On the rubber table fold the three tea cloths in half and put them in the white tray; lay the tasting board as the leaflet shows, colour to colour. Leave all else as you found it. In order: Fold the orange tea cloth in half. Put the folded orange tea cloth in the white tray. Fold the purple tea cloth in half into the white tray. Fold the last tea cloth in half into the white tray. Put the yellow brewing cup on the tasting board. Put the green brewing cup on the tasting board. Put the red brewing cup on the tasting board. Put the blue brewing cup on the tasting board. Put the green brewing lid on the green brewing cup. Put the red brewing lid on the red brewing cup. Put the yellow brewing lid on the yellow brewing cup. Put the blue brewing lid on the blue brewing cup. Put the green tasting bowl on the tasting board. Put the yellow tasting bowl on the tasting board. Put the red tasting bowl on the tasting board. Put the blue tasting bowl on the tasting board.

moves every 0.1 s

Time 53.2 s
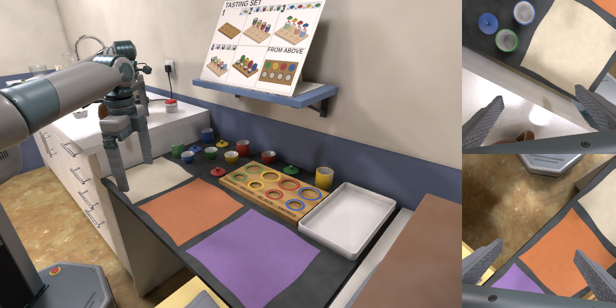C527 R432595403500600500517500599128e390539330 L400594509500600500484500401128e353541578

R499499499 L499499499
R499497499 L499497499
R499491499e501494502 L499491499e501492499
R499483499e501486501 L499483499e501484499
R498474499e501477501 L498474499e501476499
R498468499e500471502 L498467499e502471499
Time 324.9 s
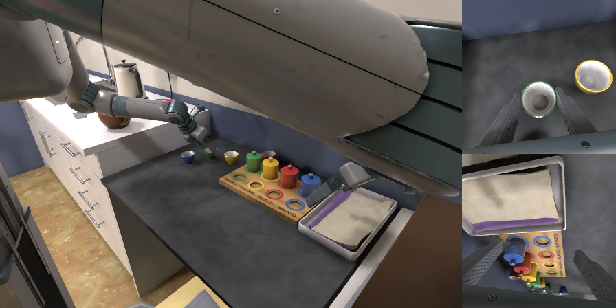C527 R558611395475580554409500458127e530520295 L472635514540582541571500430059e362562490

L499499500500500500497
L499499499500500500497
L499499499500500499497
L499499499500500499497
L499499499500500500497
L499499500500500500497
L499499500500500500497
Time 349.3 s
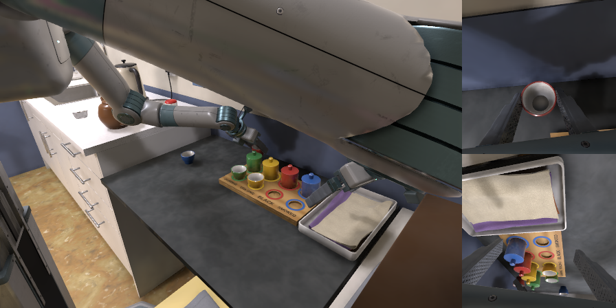C527 R558611395475580554409500458127e530520295 L522629507548571552573500432059e406570477

L459493505
L460492496500500501497
L461491487500500501497e467501507
L461490481499500501497
L462490476499501501497
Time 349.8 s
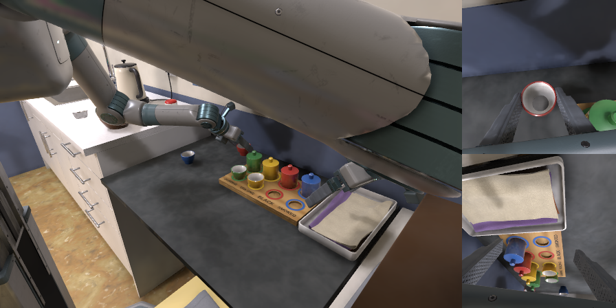C527 R558611394475580554409500458127e530520295 L506626504548572551573500431059e391571481

L465489472499501501497
L467488468499501501497
L470486464499501501497
L474486462499501501497e484504492
L479486461499501501497
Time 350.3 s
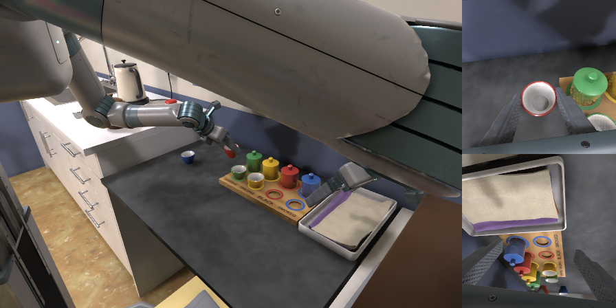C527 R558611394475580554409500458127e530520295 L494621490548573549572500430059e380572479

L486489463499501502497
L493490464498502502497
L502493464498502501497
L510494461499502501500
L517495459e526511476
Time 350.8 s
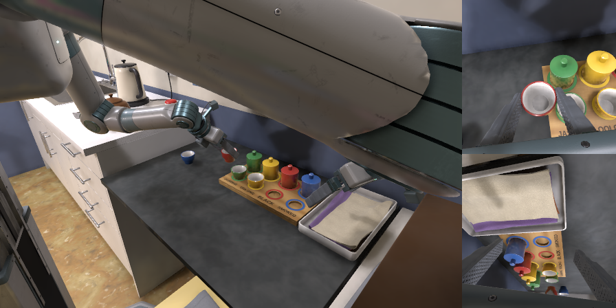C527 R558611395475580554409500458127e530520295 L493619477547575546570500429059e380575473

L523496459500501501497
L526497461499502500497
L528498464499502500497
L528499466
L529499468500502500500e535504477
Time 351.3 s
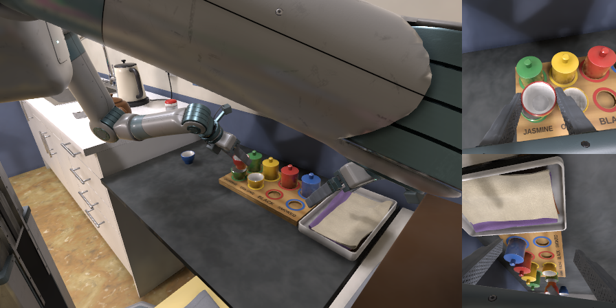C527 R558611394475580554409500458127e530520295 L505618460548576545569500427059e393579462

L529499468e535502478
L530499468500502500497
L530499468
L530499468499502500497
L529501468499502500497
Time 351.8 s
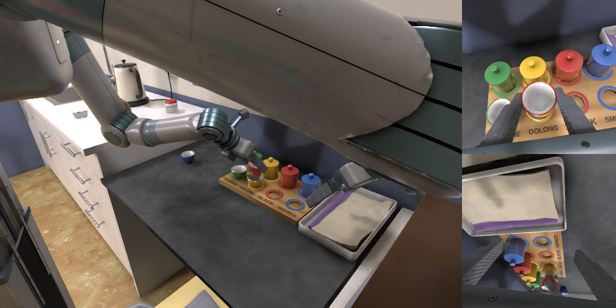C527 R558611394475580554409500458127e530520295 L517618448548576544567500426059e406580453

L529502470500501499497
L526504473500501499500e529496479
L523505476500501499497
L517507482500501500497
L511509486
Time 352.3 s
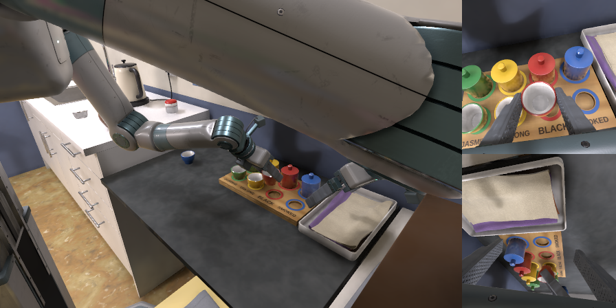C527 R558611394475580554409500458127e530520295 L527620438549575544566500425059e416579444

L507512491
L505514493
L503515496
L501514497
L500512498500500500497
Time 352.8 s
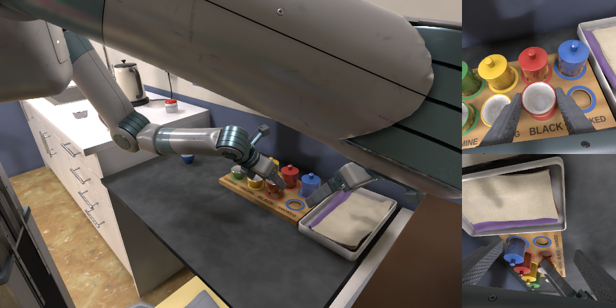C527 R558611394475580554409500458127e530520295 L529626435549576544566500425059e418578441

L500509499499500500497
L500505500499500499497
L499502500500500499497
L498500500500500500497
L498499500500500500497
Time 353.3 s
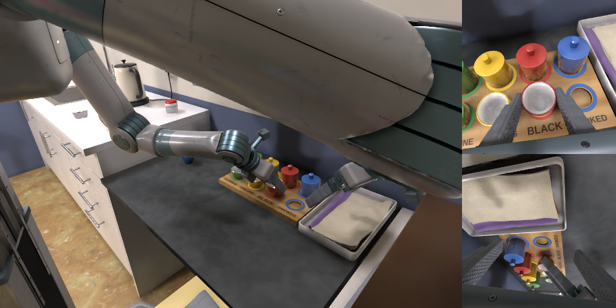C527 R558611394475580554409500458127e530520295 L530629435549576543566500425059e418579440

L499499500500500500497
L499499501500500500497
L499499501500500500497
L499499501500500500497
L499499501500500500497
L499499500500500500497
L499499500500500500497
L499499500500500500497
L499499500500500500497
L499501500500500499497
L499503501500500499497
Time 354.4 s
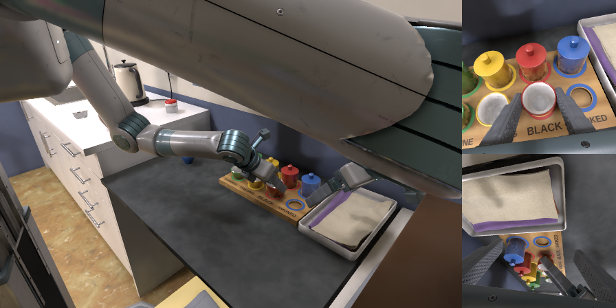C527 R558611394475580554409500458127e530520295 L530629435549576543566500425059e418579440

L498505501500500500497
L498506501500500500497
L499505500500500500497
L499503500500500500497
L499501500500500500497
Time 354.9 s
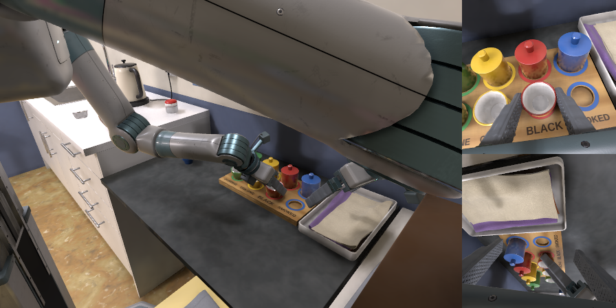C527 R558611394475580554409500458127e530520295 L530631435549576543566500425059e418579439

L499500501500500500497
L499499501500500500497
L499499501500500500497
L499499500500500500497
L499499500500500500497
L499499500500500499510
hold
